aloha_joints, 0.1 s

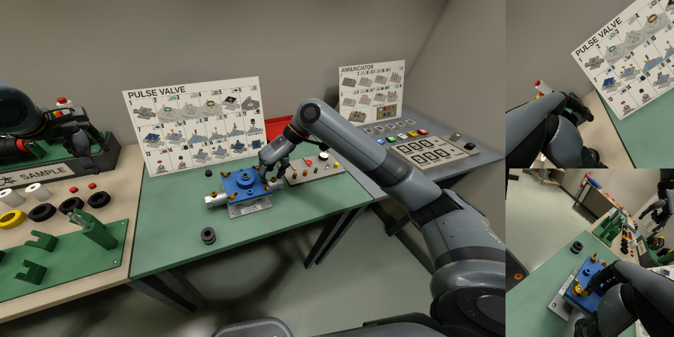R joints 41 52 -27 110 99 -87 -47, 510 -125 108, 1 0 -100, -18 98 0, 22, tips 17 22 124, 26 77 126, 6 44 75, -13 40 66. L joints 69 107 -57 113 -95 66 -134, 521 329 235, 0 0 -100, -97 -26 0, 46, tips 17 -4 124, 27 -89 125, 6 -44 75, -13 -40 66. Torso joints 627. Base. Head -8 45. Camera 131 -10 534, 70 -10 -71, -14 -99 0
[1.210, 1.860, -0.999, 1.977, -1.664, 1.157, -2.340, 0.48, 0.017, -0.004, 0.124, 0.027, -0.089, 0.125, 0.006, -0.044, 0.075, -0.013, -0.040, 0.066, 0.711, 0.911, -0.480, 1.913, 1.720, -1.524, -0.828, 0.23, 0.017, 0.022, 0.124, 0.026, 0.077, 0.126, 0.006, 0.044, 0.075, -0.013, 0.040, 0.066, 0.627, 0.000, 0.000, 0.000, -0.139, 0.785]

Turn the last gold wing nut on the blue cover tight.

[1.211, 1.861, -0.997, 1.981, -1.664, 1.160, -2.337, 0.48, 0.017, -0.003, 0.124, 0.028, -0.089, 0.125, 0.006, -0.044, 0.075, -0.013, -0.040, 0.066, 0.653, 0.965, -0.434, 1.967, 1.746, -1.526, -0.839, 0.21, 0.017, 0.021, 0.124, 0.026, 0.071, 0.125, 0.006, 0.044, 0.075, -0.013, 0.040, 0.066, 0.627, 0.000, 0.000, 0.000, -0.140, 0.785]
